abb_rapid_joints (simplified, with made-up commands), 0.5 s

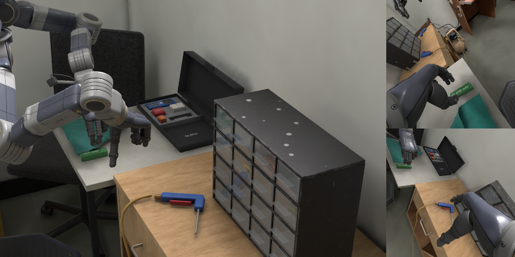R joints 78 72 -40 65 85 -111 -64, 407 -522 225, 0 0 -100, 67 74 0, 96, tips 15 -12 123, 23 106 124, 6 106 125, -10 40 66, -22 39 60. L joints 13 67 -97 104 54 -53 21, 331 -123 53, 0 0 -100, -25 97 0, 36, tips 15 -22 124, 24 -72 126, 7 -72 126, -10 -41 66, -22 -39 60. Torso joints 553. Base. Camera 314 -1838 996, 17 86 -48, 98 -19 0
T_ROB_R: MoveAbsJ [77.6,71.6,-39.8,64.9,85.1,-110.7,-64.3], v10, fine, tool0;
T_ROB_R: g_MoveTo 96.0;
T_ROB_R: Set_thumb [15.1,-12.3,123.0];
T_ROB_R: Set_index [23.3,105.5,124.3];
T_ROB_R: Set_middle [6.1,106.3,125.3];
T_ROB_R: Set_ring [-9.8,40.0,66.1];
T_ROB_R: Set_little [-21.5,39.3,59.6];
T_ROB_L: MoveAbsJ [13.1,67.2,-97.4,103.6,53.7,-53.2,20.8], v10, fine, tool0;
T_ROB_L: g_MoveTo 35.5;
T_ROB_L: Set_thumb [14.6,-21.6,124.2];
T_ROB_L: Set_index [23.6,-72.2,125.6];
T_ROB_L: Set_middle [6.5,-72.2,125.6];
T_ROB_L: Set_ring [-9.6,-40.5,66.2];
T_ROB_L: Set_little [-21.5,-38.7,59.6];
Set_torso [553.2];
Set_base [0.0,0.0,0.0];

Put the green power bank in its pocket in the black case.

T_ROB_R: Set_thumb [14.9,-12.0,123.1];
T_ROB_R: Set_index [22.6,105.7,124.2];
T_ROB_R: Set_middle [5.5,106.3,125.3];
T_ROB_R: Set_ring [-9.8,40.0,66.0];
T_ROB_R: Set_little [-21.4,39.4,59.6];
T_ROB_L: MoveAbsJ [13.3,64.8,-99.3,101.9,51.4,-51.3,20.2], v40, fine, tool0;
T_ROB_L: g_MoveTo 35.4;
T_ROB_L: Set_thumb [14.7,-21.5,124.2];
T_ROB_L: Set_ring [-9.7,-40.7,65.8];
T_ROB_L: Set_little [-21.3,-38.7,59.7];
Set_base [0.0,-0.2,0.0];
